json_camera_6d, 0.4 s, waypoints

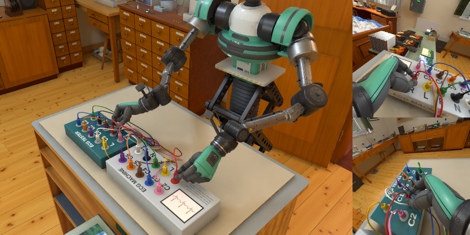R -238 37 1210, -52 85 -11, -73 -37 58, 1, tips 15 33 125, 16 54 126, 7 45 63, -10 43 55, -22 42 50. L 9 177 985, -74 47 49, 22 -51 83, 0, tips 17 -36 124, 17 -57 125, 6 -45 63, -10 -43 56, -22 -42 50. Camera 1613, 2 -83 -55
{"right": {"position": [-0.238, 0.037, 1.210], "rotation": [-0.447, -0.379, -0.810, -0.727, -0.373, 0.576], "gripper": 0.001, "thumb": [0.015, 0.033, 0.125], "index": [0.016, 0.054, 0.126], "middle": [0.007, 0.045, 0.063], "ring": [-0.010, 0.043, 0.055], "little": [-0.022, 0.042, 0.050]}, "left": {"position": [0.009, 0.177, 0.985], "rotation": [-0.639, -0.718, -0.276, 0.219, -0.514, 0.830], "gripper": 0.000, "thumb": [0.017, -0.036, 0.124], "index": [0.017, -0.057, 0.125], "middle": [0.006, -0.045, 0.063], "ring": [-0.010, -0.043, 0.056], "little": [-0.022, -0.042, 0.050]}}

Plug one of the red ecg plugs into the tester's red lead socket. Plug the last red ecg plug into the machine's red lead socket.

{"right": {"position": [-0.239, 0.056, 1.216], "rotation": [-0.452, -0.373, -0.810, -0.727, -0.373, 0.577], "gripper": 0.000, "thumb": [0.020, 0.071, 0.106], "index": [0.024, 0.016, 0.103], "middle": [0.007, 0.045, 0.063], "ring": [-0.010, 0.043, 0.055], "little": [-0.022, 0.042, 0.050]}, "left": {"position": [0.005, 0.193, 0.998], "rotation": [-0.645, -0.713, -0.276, 0.221, -0.519, 0.826], "gripper": 0.000, "thumb": [0.021, -0.070, 0.107], "index": [0.023, -0.023, 0.105], "middle": [0.006, -0.045, 0.063], "ring": [-0.011, -0.042, 0.057], "little": [-0.022, -0.042, 0.050]}}
